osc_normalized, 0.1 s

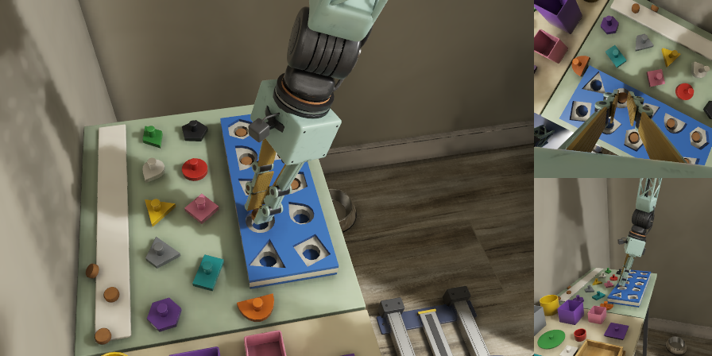R 549 -414 859, 29 9 -95, 33 -94 1, 23. Camera 639 133 1644, -11 -61 -79, -98 19 0

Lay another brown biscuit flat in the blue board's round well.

[-0.004, 0.000, -0.003, 0.000, 0.000, 0.000, 0.75]
